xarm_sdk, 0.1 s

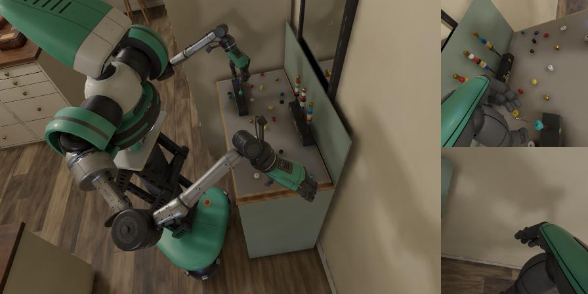R 578 -173 1158, 0 0 -100, 100 0 0, 96, tips 15 -12 123, 21 106 124, 4 106 125, -13 107 122, -28 104 102. L 304 435 1029, -5 2 -100, -85 53 5, 32, tips 15 -22 124, 24 -69 125, 6 -70 125, -10 -40 59, -21 -39 54. Base. Camera 580 -575 1865, -25 57 -78, 96 23 -14
right.set_servo_cartesian([578.0, -173.1, 1158.3, -179.9, 0.0, 90.0])
right.set_gripper_position(850)
right.move_thumb(14.9, -12.0, 123.1)
right.move_index(21.1, 105.6, 124.2)
right.move_middle(3.9, 106.3, 125.3)
right.move_ring(-12.5, 106.7, 121.6)
right.move_little(-28.2, 104.3, 102.2)
left.set_servo_cartesian([304.0, 435.1, 1028.9, 177.3, -0.6, -121.8])
left.set_gripper_position(286)
left.move_thumb(15.0, -21.9, 124.4)
left.move_index(23.6, -68.7, 125.3)
left.move_middle(6.3, -69.8, 125.5)
left.move_ring(-9.8, -39.8, 59.1)
left.move_little(-21.5, -39.4, 53.8)
base.move(0.0, 0.0, 0.0)

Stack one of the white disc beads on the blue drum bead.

right.set_servo_cartesian([578.1, -173.0, 1158.3, -179.9, 0.0, 90.0])
left.set_servo_cartesian([304.1, 435.1, 1068.6, 177.2, -0.8, -121.8])
left.set_gripper_position(303)
left.move_thumb(15.1, -22.4, 124.4)
left.move_index(23.6, -70.8, 125.3)
left.move_middle(6.2, -71.4, 125.5)
left.move_ring(-10.5, -40.1, 62.0)
left.move_little(-20.9, -39.3, 55.1)
